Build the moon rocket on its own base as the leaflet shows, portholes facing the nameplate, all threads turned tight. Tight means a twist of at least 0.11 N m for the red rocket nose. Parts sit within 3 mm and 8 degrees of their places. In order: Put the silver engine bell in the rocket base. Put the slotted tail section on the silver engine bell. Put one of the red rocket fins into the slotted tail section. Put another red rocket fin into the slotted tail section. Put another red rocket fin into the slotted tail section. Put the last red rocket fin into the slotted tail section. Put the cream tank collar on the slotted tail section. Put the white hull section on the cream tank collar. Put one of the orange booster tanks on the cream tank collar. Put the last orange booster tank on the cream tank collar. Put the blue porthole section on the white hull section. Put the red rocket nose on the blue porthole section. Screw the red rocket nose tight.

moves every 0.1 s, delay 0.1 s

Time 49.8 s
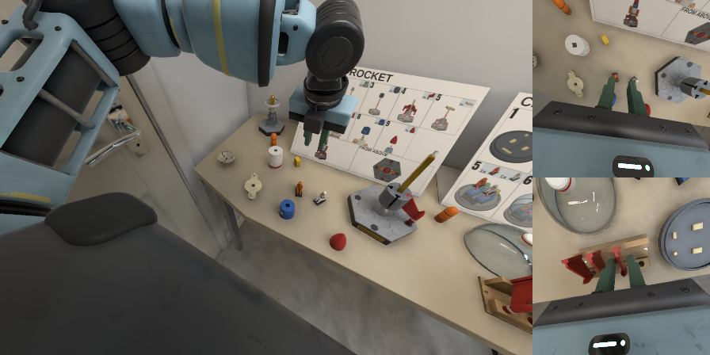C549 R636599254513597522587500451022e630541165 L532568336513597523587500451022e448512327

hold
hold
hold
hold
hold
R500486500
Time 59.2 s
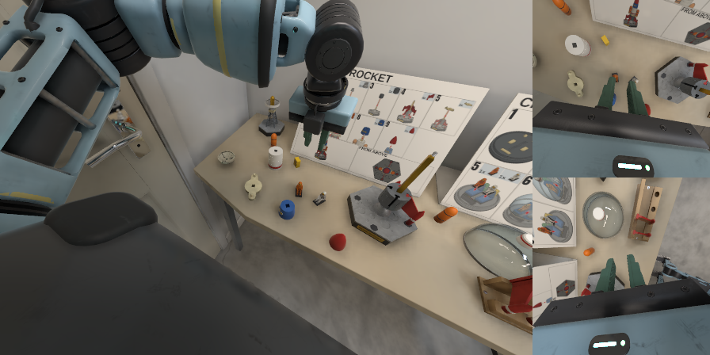C549 R615569278521598499495500400022e628521208 L532569336513597523587500451022e448512327

R515519476500464498500
R514520476500464499500
R513520476500463499500
R513520476501464498500e500517456
R512520477501466498500e497514457
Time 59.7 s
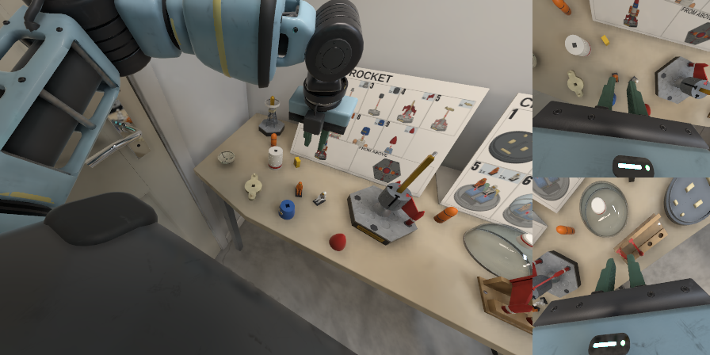C549 R622578265519597513555500417022e633532185 L532569336513597523587500451022e448512327

R510518481501471499500
R508517488501480499500
R505514494500488499500
R502508498
hold
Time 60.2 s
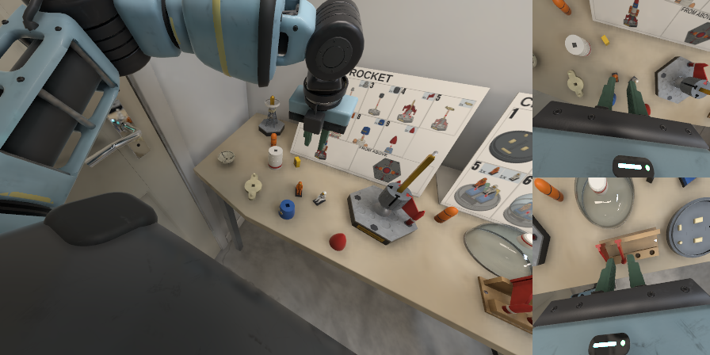C549 R627588257513596523587500450022e631538168 L532568336513597523587500451022e448512327

hold
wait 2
R501512503500500501500
R502523505
R503526505
R503522504
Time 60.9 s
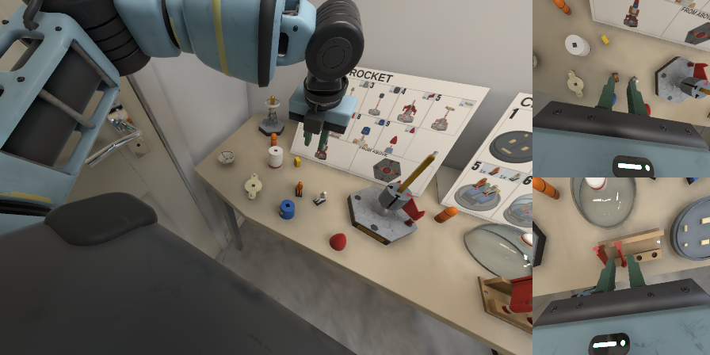C549 R627592257512597522587500451022e631539169 L532569336513597523587500451022e448512327

R502513502
hold
hold
R500499500500500500478
hold
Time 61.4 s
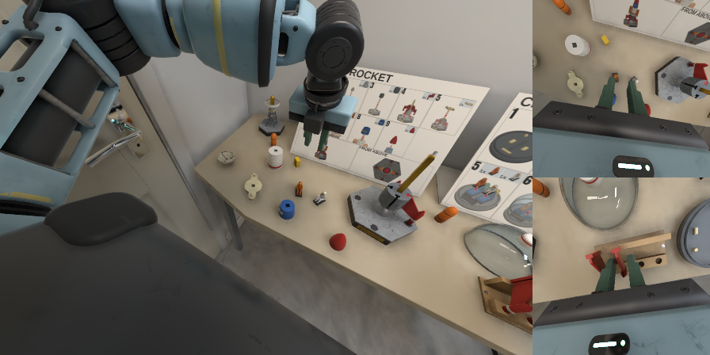C549 R628599259512597522587500451022e632541170 L532569336513597523587500451022e448512327

R500500500
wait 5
R499500500
hold
hold
R499486500
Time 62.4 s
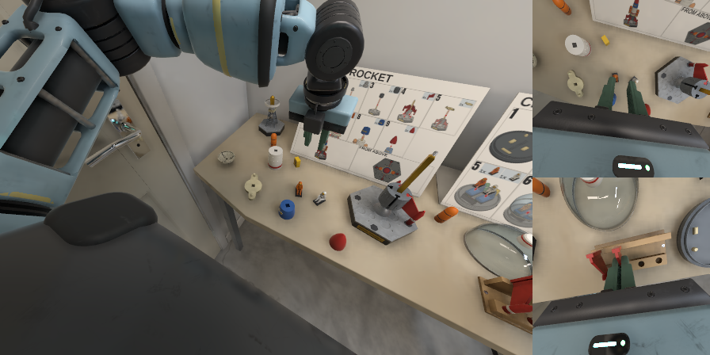C549 R628599259513597522587500451003e632540170 L532569336513597523587500451022e448512327

R498471501
R490459507
R480456515500501500500e502482521
R468467524500503500500e503479533
R459482531500504500500e502481544
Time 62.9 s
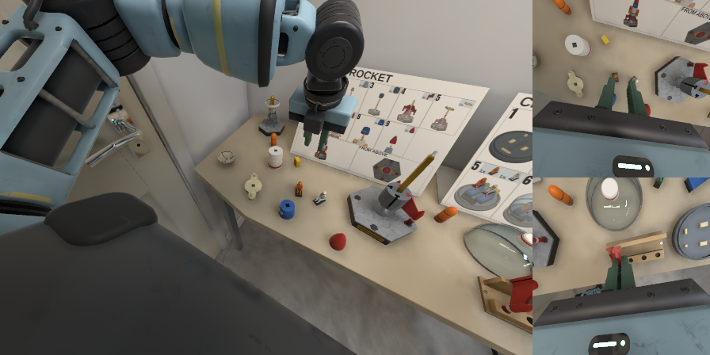C549 R624583262513597523587500450003e632536175 L532569336513597523587500451022e448512328

R455493534500504500500e499483551
R454498535500504501500e495484554
R453500536500504501500
R453500536500504500500
R453500536500503500500
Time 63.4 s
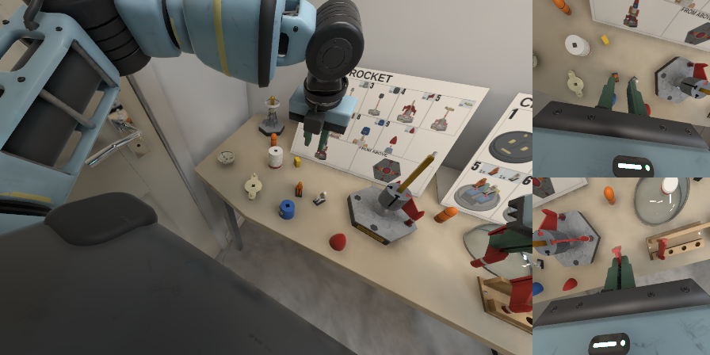C549 R600579281514597521582500443003e630527203 L532569336513597523587500451022e448512327

R454500535501503501500e478489552
R458500532501504500500e476491547
R464501528501503500500e477496540
R478506522
R492509517500501500500
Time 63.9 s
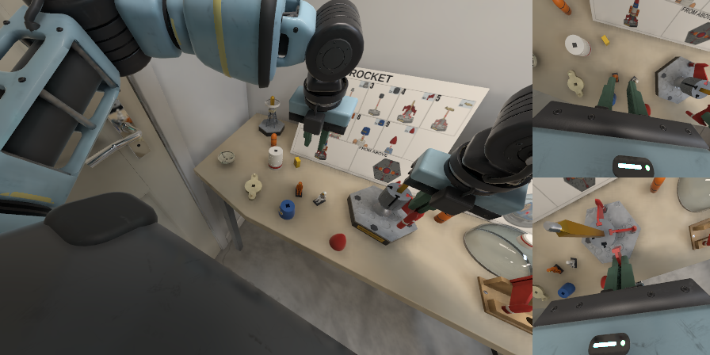C549 R576579299516597520578500438003e619522231 L532569336513597523587500451022e448512327

R499507509
R500503503
hold
hold
hold
R500501500
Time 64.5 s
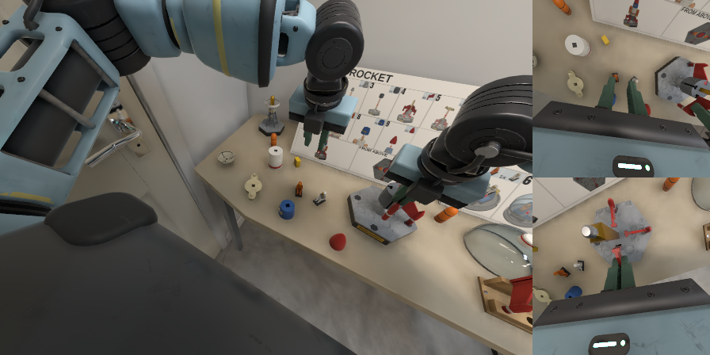C549 R574582304516597520578500437003e616523236 L532569336513597523587500451022e448512327

R500502501
R500504501
R501505501
R501505500
R500504500
